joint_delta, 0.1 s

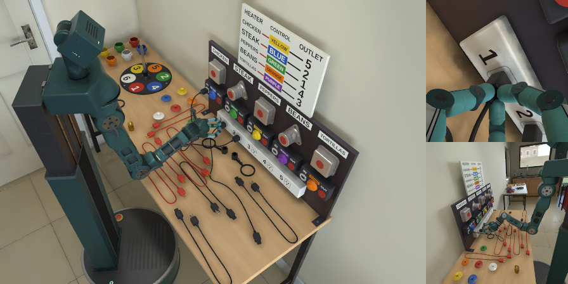R joints -24 5 113 39 -81 39, 501 279 83, 78 47 -40, 62 -64 45, 6, tips 0 -12 151, 8 5 149, -11 6 150. Torso joints 615. Base. Camera 363 -954 1308, 6 68 -73, 100 -8 1

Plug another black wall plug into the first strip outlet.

R499517474499510494494t500504499i498499500m503498500 B500500500
